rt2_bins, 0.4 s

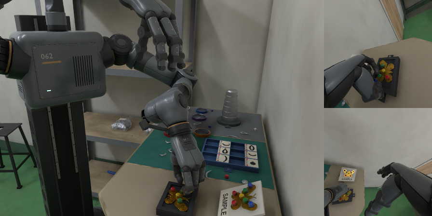R 585 17 372, 0 0 -100, 100 0 0, 96, tips 17 -13 122, 29 106 123, 6 107 125, -18 107 121. L 594 104 30, 0 0 -100, -97 25 0, 10, tips 17 -28 108, 26 -65 109, 6 -44 74, -13 -41 67. Base. Camera 972 -285 440, -73 60 -33, 63 77 1

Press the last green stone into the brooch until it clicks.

0 128 128 128 128 128 128 0 128 128 128 128 128 128 128 128 128 128 128 128 124 130 121 128 128 128 228 128 128 128 128 128 128 128 128 128 128 128 128 128 128 128
